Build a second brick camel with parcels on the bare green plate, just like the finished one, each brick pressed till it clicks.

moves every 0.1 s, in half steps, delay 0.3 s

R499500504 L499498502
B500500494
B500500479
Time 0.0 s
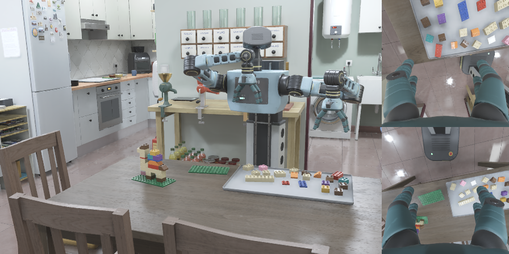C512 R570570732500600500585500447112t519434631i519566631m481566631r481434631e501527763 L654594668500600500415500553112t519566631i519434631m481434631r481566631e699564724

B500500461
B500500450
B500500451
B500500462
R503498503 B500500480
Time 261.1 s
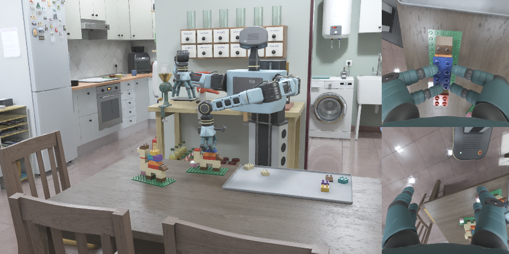C512 R488570797500600500574500433112t519434631i519566631m481566631r481434631e485551865 L520628701506600500471501404019t519517609i519482609m481488605r481516609e590555688

Lm500492506
Lm500491506
L504498501i500504498
L504488501m500490507
L511474497
L527460493499500502500i500505497
L543452488500500506500i500500499m500501500e547466474
L558450482500500508500i500499500m500505497
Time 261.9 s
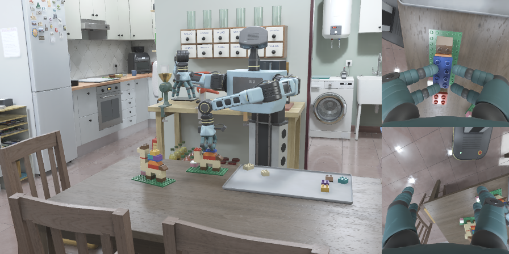C512 R488570797500600500574500433112t519434631i519566631m481566631r481434631e485551865 L520626701506600500471501404017t519517609i519484609m481480611r481517609e591554688

L558458482502500507500i500498501
L548470485503500505500
L532480491m500502499
L518490495
L509496498500500500500
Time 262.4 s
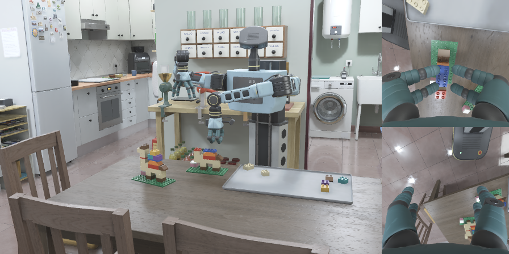C512 R488570797500600500574500433112t519434631i519566631m481566631r481434631e485550865 L530617697500600500471500404017t519517609i519484608m481482610r481517609e603548682

hold
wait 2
Lt500502502i500498503m500498502r500502503
Lt500512513i500488514m500488513r500512514
Lt500528521i500470522m500470522r500530522
Lt500539519i500458519m500458519r500542519
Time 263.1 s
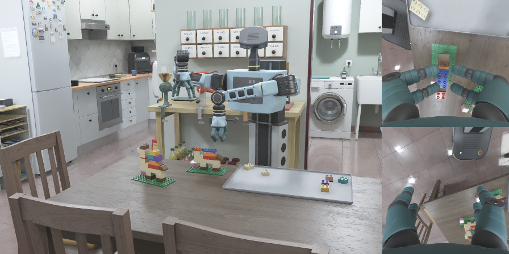C512 R488570797500600500574500433112t519434631i519566631m481566631r481434631e485550865 L532616697500600500471500404018t519517610i519483609m481483609r481517609e606547681

Lt500537510i500462511m500463511r500538511
Lt500523502i500477503m500478503r500523503
Li500487500m500488500r500512500
Lt500503499r500505499
Li500497499
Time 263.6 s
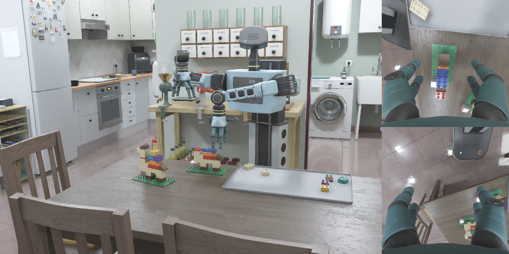C512 R488570797500600500574500433112t519434631i519566631m481566631r481434631e485550865 L532616697500600500471500404102t519560632i519442632m481442632r481558632e606547681

L509500498t500489499i500511499m500511499r500489499
L518500495t500488500
L537502488500498500500t500489500i500511500r500489500
L558504482t500489500i500511500m500510500r500489500
L586508471500496500500t500489500i500512500m500512500r500488500
L613510463500496500500t500489500i500511500m500512500r500488500
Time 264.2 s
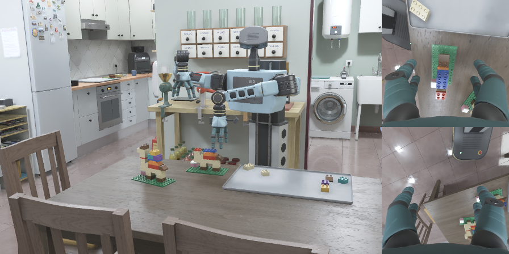C512 R488570797500600500574500433112t519434631i519566631m481566631r481434631e485550865 L533616696500600500471500404096t519556631i519443631m481444631r481556631e608547680

L635512454500494500500t500489500i500511500m500511500r500489500
L645514453t500489500i500511500m500511500r500489500
L648516452501494498500t500489500i500511500m500512500r500488500
L648516452t500488500i500511500m500512500r500488500
L648516452501494498500t500495500i500511500m500510500r500494500
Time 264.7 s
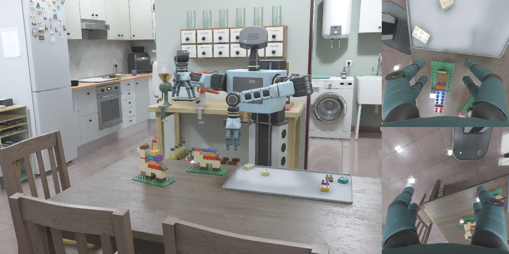C512 R488570797500600500574500433112t519434631i519566631m481566631r481434631e485550865 L554618688499600500474500403066t519540631i519458631m481458631r481541631e632549677

L648516452t500495500i500505500m500505500r500495500
L650516453501496498500m500501500r500498500
L650518453501496498500t500493498i500508498m500508498r500490498
L648518452499494498500t500499500i500502500m500502500r500499500
L648518452r500499500e592526592
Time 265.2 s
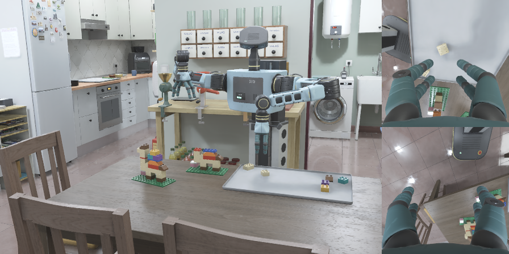C512 R488570797500600500574500433112t519434631i519566631m481566631r481434631e485550865 L585622678499600500478500403041t519528632i519471631m481471631r481530631e664554687

L648518450499496498500e578528590
L648520452501496498500t500501500m500499500e566530588
L648522452501494498500
L648522452
L650524453499494498500
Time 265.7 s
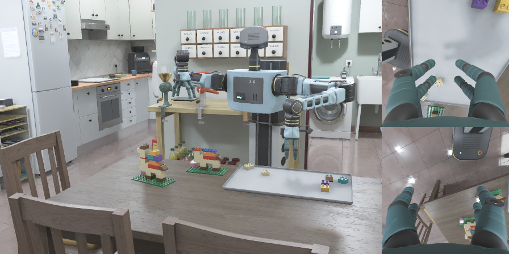C512 R488570797500600500574500433112t519434631i519566631m481566631r481434631e485551865 L616625667499600500481500402037t519526631i519473631m481474631r481526631e684560706

L650524453e521510548
L641526454499494498500
L622528461
L595528470499496498500
L564530479
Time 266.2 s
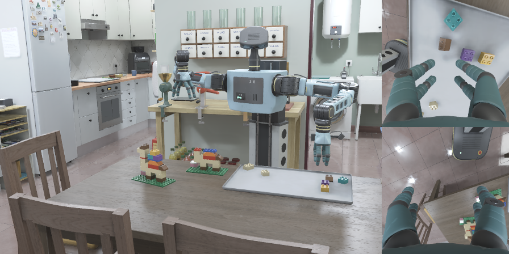C512 R488570797500600500574500433112t519434631i519566631m481566631r481434631e485551865 L644630657499600501484500401037t519526631i519473631m481473631r481526631e690562717

L539528489499498498500
L518524495
L507514498
hold
hold
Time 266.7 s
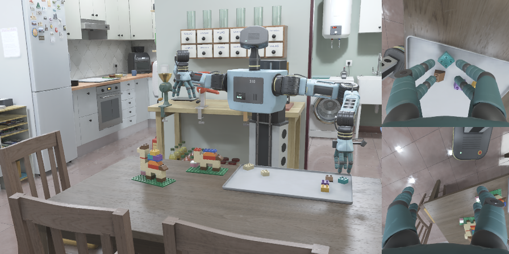C512 R488570797500600500574500433112t519434631i519566631m481566631r481434631e485550865 L664637650500600501487501401037t519526631i519473631m481473631r481526631e691562719

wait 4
L498498501
hold
hold
hold
L499514502t500495500i500506500m500505500r500495500e499508498
